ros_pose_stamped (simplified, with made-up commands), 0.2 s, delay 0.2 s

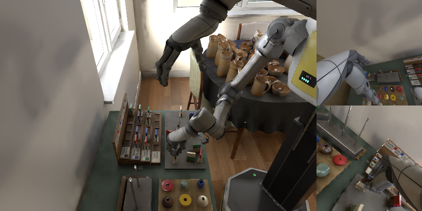R 594 -212 77, 5 -2 -100, 93 -36 5, 0, tips 17 40 134, 17 59 136, 7 47 74, -11 44 66. L 648 -88 598, 0 0 -100, -100 0 0, 104, tips 9 10 133, 25 -112 135, 6 -113 135, -11 -113 131. Base. Camera 898 335 888, -30 -71 -64, -91 41 -3
right_pose: {position: {x: 0.5939, y: -0.2118, z: 0.0774}, orientation: {x: 0.826, y: 0.563, z: 0.013, w: 0.021}}
right_gripper: {position: 0.0000}
right_thumb: {thumb_x: 0.0168, thumb_y: 0.0397, thumb_z: 0.1341}
right_index: {index_x: 0.0175, index_y: 0.0590, index_z: 0.1355}
right_middle: {middle_x: 0.0071, middle_y: 0.0472, middle_z: 0.0741}
right_ring: {ring_x: -0.0106, ring_y: 0.0436, ring_z: 0.0657}
left_pose: {position: {x: 0.6479, y: -0.0885, z: 0.5985}, orientation: {x: 0.707, y: -0.707, z: -0.001, w: 0.000}}
left_gripper: {position: 0.1037}
left_thumb: {thumb_x: 0.0088, thumb_y: 0.0099, thumb_z: 0.1331}
left_index: {index_x: 0.0249, index_y: -0.1125, index_z: 0.1348}
left_middle: {middle_x: 0.0065, middle_y: -0.1126, middle_z: 0.1353}
left_ring: {ring_x: -0.0114, ring_y: -0.1133, ring_z: 0.1313}
base: {forward: 0.0000, left: 0.0000, turn_left: 0.000}

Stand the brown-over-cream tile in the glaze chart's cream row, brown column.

right_pose: {position: {x: 0.5900, y: -0.2528, z: 0.1479}, orientation: {x: 0.828, y: 0.560, z: 0.010, w: 0.018}}
right_thumb: {thumb_x: 0.0178, thumb_y: 0.0536, thumb_z: 0.1288}
right_index: {index_x: 0.0195, index_y: 0.0452, index_z: 0.1303}
right_middle: {middle_x: 0.0071, middle_y: 0.0473, middle_z: 0.0693}
right_ring: {ring_x: -0.0106, ring_y: 0.0446, ring_z: 0.0618}
left_pose: {position: {x: 0.6480, y: -0.0879, z: 0.5985}, orientation: {x: 0.707, y: -0.707, z: -0.002, w: 0.000}}
base: {forward: 0.0001, left: -0.0001, turn_left: 0.000}
